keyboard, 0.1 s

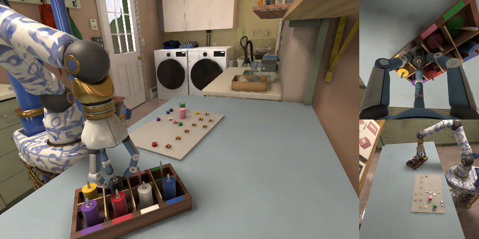R -163 288 370, 1 100 1, 69 0 -73, 36, tips 0 -27 147, 23 13 146, -22 13 146. Base. Camera 365, -2 39 92, 100 5 0

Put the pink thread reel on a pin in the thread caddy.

> d5 r13 w12 q2 z11 index -1 0 0
